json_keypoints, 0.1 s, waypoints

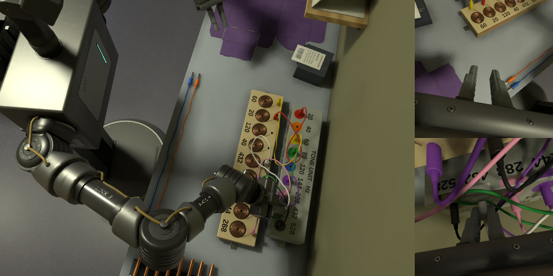R 717 -296 101, 73 -13 -68, 17 98 0, 12. L 478 300 212, 39 -55 -74, -82 -57 0, 22. Base. Camera 495 -482 1138, -3 36 -93, 100 8 0
{"right": {"points": [629.6, -281.3, 182.5, 713.9, -312.5, 101.4, 719.5, -280.5, 101.5]}, "left": {"points": [431.8, 365.8, 300.6, 461.0, 287.8, 211.7, 495.5, 311.9, 211.8]}, "base": [0.0, 0.0, 0.000]}

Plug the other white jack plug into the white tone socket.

{"right": {"points": [629.0, -280.5, 187.8, 715.0, -306.1, 107.4, 718.4, -286.4, 107.4]}, "left": {"points": [432.0, 366.5, 301.1, 460.4, 289.2, 211.4, 495.1, 312.9, 211.8]}}
